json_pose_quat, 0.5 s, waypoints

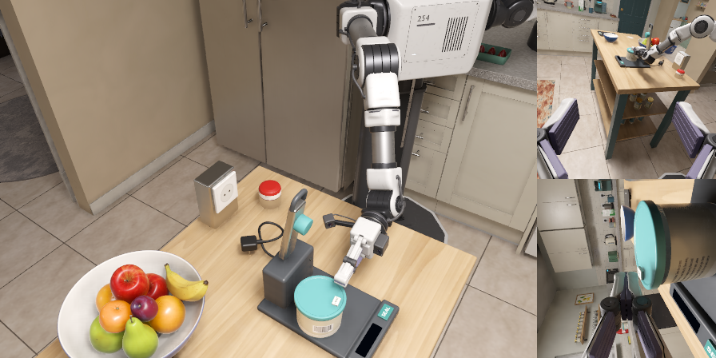R 809 -478 123, 74 -66 -14, -10 10 -99, 0. L 515 366 352, 40 -90 -14, -89 -42 16, 96. Camera 1371 -692 868, -77 10 -63, 16 99 -4
{"right": {"position": [0.809, -0.478, 0.123], "rotation": [0.270, -0.305, 0.692, -0.596], "gripper": 0.000}, "left": {"position": [0.515, 0.366, 0.352], "rotation": [0.401, 0.664, -0.358, 0.520], "gripper": 0.096}}

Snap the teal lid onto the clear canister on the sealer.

{"right": {"position": [0.822, -0.522, 0.114], "rotation": [0.174, -0.287, 0.807, -0.486]}, "left": {"position": [0.515, 0.365, 0.352], "rotation": [0.400, 0.664, -0.359, 0.520]}}
